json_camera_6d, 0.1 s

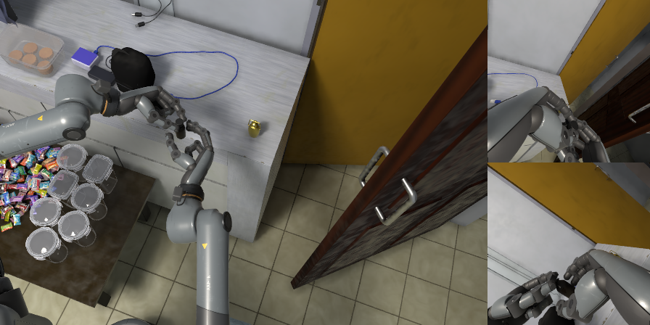R -145 -69 1007, -57 -77 30, 81 -46 35, 37, tips 17 20 123, 26 73 124, 6 73 124, -13 40 67. L -152 -91 981, 75 63 19, -42 68 -61, 3, tips 17 -33 124, 25 -60 124, 6 -45 63, -14 -43 56. Camera 1904, 4 -43 -90
{"right": {"position": [-0.145, -0.069, 1.007], "rotation": [0.131, -0.442, -0.888, 0.813, -0.464, 0.351], "gripper": 0.037, "thumb": [0.017, 0.020, 0.123], "index": [0.026, 0.073, 0.124], "middle": [0.006, 0.073, 0.124], "ring": [-0.013, 0.040, 0.067]}, "left": {"position": [-0.152, -0.091, 0.981], "rotation": [0.516, -0.376, -0.770, -0.416, 0.675, -0.609], "gripper": 0.003, "thumb": [0.017, -0.033, 0.124], "index": [0.025, -0.060, 0.124], "middle": [0.006, -0.045, 0.063], "ring": [-0.014, -0.043, 0.056]}}

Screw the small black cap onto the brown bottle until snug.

{"right": {"position": [-0.144, -0.069, 1.007], "rotation": [0.110, -0.427, -0.897, 0.816, -0.477, 0.327], "gripper": 0.031, "thumb": [0.017, 0.024, 0.123], "index": [0.026, 0.073, 0.124], "middle": [0.006, 0.072, 0.124], "ring": [-0.013, 0.040, 0.065]}, "left": {"position": [-0.152, -0.092, 0.981], "rotation": [0.514, -0.378, -0.770, -0.417, 0.675, -0.609], "gripper": 0.000, "thumb": [0.021, -0.051, 0.117], "index": [0.024, -0.042, 0.117], "middle": [0.006, -0.045, 0.063], "ring": [-0.013, -0.043, 0.056]}}
